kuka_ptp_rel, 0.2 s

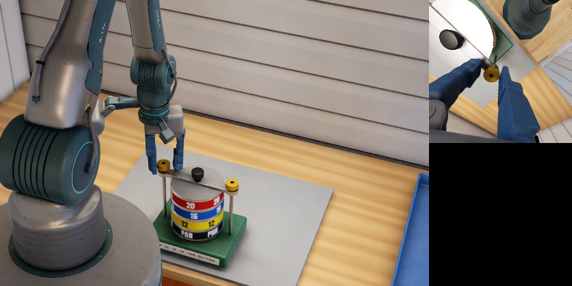R joints 18 38 129 0 12 -27, 414 -123 206, 0 0 -100, -17 99 0, 37. Torso joints 392. Base. Camera -834 -267 1203, 80 1 -60, 3 -100 2

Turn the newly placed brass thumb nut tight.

PTP_REL {A1 0.68, A2 -0.21, A3 0.77, A4 0.06, A5 -0.81, A6 -24.25}
